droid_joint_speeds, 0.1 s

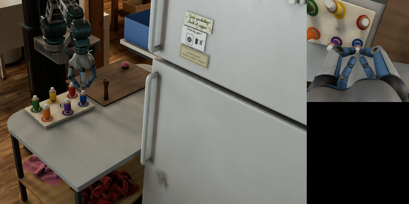R joints 50 -34 27 84 0 68 -75, 582 -248 122, 0 0 -100, 52 85 0, 22, tips 0 -21 159, 19 0 158, 0 19 158, -19 0 158. Torso joints 529. Camera 1808 -1103 988, -57 62 -54, 70 71 7

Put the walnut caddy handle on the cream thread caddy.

[-0.20, -0.03, -0.21, 0.03, 0.00, 0.16, 0.56, 0.76, 0.000, 0.003, -0.011, 0.000, 0.000, 0.000, 0.000, 0.000, 0.000, 0.000, 0.000, 0.000, 0.000]
